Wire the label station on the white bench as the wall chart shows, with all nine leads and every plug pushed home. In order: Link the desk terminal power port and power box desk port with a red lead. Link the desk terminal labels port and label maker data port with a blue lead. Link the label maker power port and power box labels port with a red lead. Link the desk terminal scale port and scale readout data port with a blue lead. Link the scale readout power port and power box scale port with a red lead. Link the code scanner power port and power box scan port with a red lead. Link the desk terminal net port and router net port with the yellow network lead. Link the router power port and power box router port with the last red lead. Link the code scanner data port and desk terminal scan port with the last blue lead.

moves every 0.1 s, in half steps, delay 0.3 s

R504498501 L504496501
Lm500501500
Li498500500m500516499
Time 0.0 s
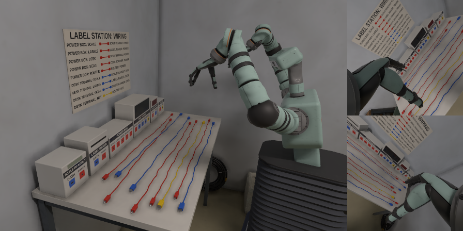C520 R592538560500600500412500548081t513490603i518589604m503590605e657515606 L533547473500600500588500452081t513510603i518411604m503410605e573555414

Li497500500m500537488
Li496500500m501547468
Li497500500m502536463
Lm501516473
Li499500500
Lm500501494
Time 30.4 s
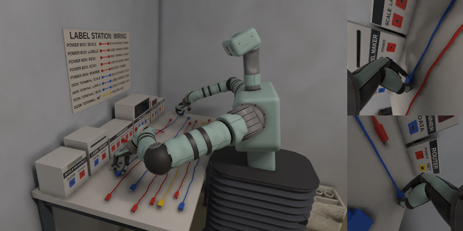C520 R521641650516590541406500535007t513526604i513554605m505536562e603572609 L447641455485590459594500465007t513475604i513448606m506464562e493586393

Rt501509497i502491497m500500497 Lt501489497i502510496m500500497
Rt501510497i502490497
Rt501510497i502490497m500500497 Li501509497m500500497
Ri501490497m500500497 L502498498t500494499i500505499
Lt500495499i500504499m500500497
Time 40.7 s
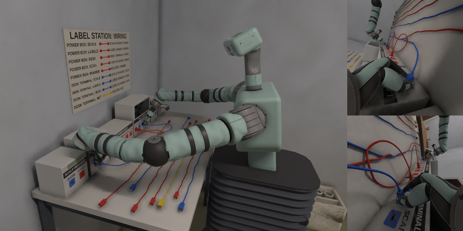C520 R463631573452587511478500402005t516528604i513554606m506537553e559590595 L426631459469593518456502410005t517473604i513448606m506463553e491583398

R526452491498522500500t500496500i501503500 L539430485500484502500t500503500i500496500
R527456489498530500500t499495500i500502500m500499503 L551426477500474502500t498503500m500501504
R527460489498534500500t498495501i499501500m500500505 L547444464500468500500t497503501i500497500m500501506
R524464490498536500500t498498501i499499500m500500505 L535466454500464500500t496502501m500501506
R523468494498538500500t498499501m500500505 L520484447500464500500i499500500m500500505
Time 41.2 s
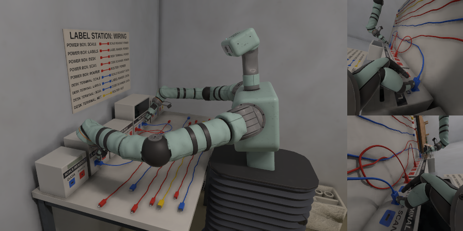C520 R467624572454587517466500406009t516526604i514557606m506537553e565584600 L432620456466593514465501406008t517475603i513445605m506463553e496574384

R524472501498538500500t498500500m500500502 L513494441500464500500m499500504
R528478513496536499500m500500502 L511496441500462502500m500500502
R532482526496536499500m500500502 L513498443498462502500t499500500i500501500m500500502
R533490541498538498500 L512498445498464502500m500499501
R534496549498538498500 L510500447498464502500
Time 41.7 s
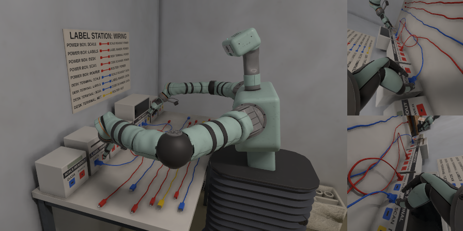C520 R473616572462588530436499424012t513523605i513557606m506537560e572576605 L439614442463593501499501400011t513477604i513443606m505464561e507564368

R534498555498538498500 L507500450498462502500
R534498557500538500500 L507498454498462502500
R536500560500538500500 L508498457500462502500
R537498562498536498500 L508500455500462502500
R539498564498536498500 L508500455498462502500
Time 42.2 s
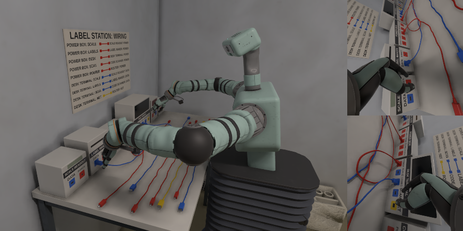C520 R482614585476589540413498451012t513523604i513556606m506537562e582572608 L441615427463592486535499406011t513477604i513444606m505463562e516557362

R540498569498538500500 L506500458498462502500
R542500571500538500500 L505504464498462502500
R542502571500538498500 L506512471498462502500
R538508566498538498500 L504520480498462502500
R534516557498536498500 L502526490500462502500
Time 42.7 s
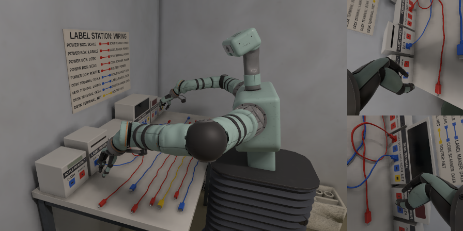C520 R493615603492589544401498485012t513523604i513556606m506537562e591567609 L443616415469591473565500424011t513477604i513444606m505463562e521554359

R523538541500536498500 L503534496500464502500e473524515
R512554523500532500500 L502540498498466502500
R504554509500522500500e480528498 L500538500498476502500
R504542501500510500500 L500532500500486500500
R503520496 L502518500500494500500
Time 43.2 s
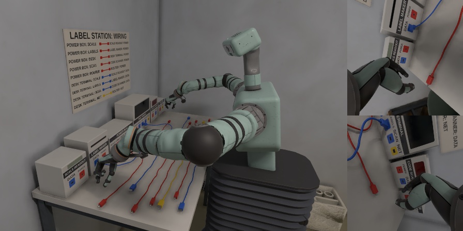C520 R502622618508590543402500519012t513523604i513556606m506537562e592569609 L443623411479590463587500451011t513477604i513444606m505463562e516559361

hold
R502498498
hold
R501498496500502500500 L502500500
R493506480500504500500 L502514500500498500500
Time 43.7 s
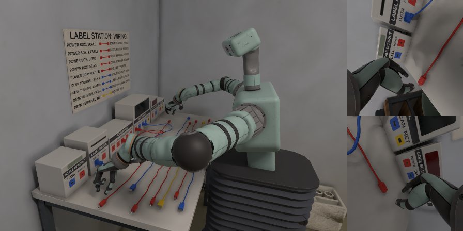C520 R502630618511590542404500526012t513523604i513556606m506537562e591572609 L443629411483590460592500460011t513477604i513444606m505463562e514562363

R489518463500506500500 L500530500
R489532463 L500538500
R493542474500504500500 L502540498
R498540487 L502530498
R501528494 L502518500
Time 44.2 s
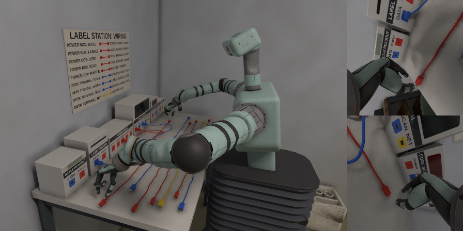C520 R500633613512590541404500529012t513523604i513556606m506537562e587577608 L443634411483590460592500461011t513477604i513444606m505463562e512566364

R502512498
L502500500
hold
Rt500502500i500496499 Lt500498500i500504500
Rt500504500i500494500 Lt500496500i500506500
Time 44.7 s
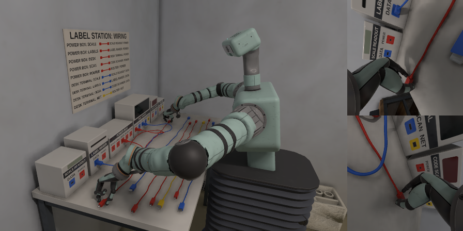C520 R499641611513590541405500531012t513523604i513556606m506537562e585581607 L443641411483590460592500461011t513477604i513444606m505463562e512569364

Rt500504500 Lt500496500i500506500
Rt500504500i500495500 Lt500496500i501507499
Rt500504500i501494500 Lt500496500i501507499
Rt500504500i501494500 Lt500498500i501504500
Rt500503499i501495498 Lt501497499i501504499
Rt500507497i501492496m500500499 Lt501492498i502508497m500500498
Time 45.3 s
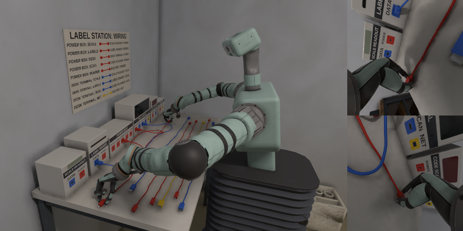C520 R499641611513590541405500531005t513527604i513550606m506537562e585581607 L443641411483590460592500461004t513474604i513450606m505463562e511569364

Rt501511496i502489495m500500497 Lt501489496i502511495m500500497
Ri501490496
Rm500500497 Lt501489496i501511496m500500497
Rm500500497 Lt501492498i501508498
Lt500495499i500505499m500500497
